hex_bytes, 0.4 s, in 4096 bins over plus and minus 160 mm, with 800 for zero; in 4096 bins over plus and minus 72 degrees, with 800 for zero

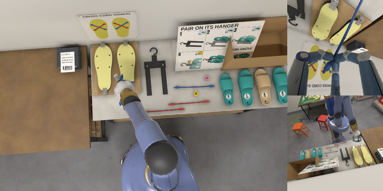R -119 1184 280, -27 78 56, -96 -23 -15, 4, tips 0 -13 133, 7 5 133, -7 5 132. Base. Camera 2160, -1 98 18, 100 1 0

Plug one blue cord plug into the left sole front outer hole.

6F891891578F77FAA7FFF800800800800800800800800800800800800
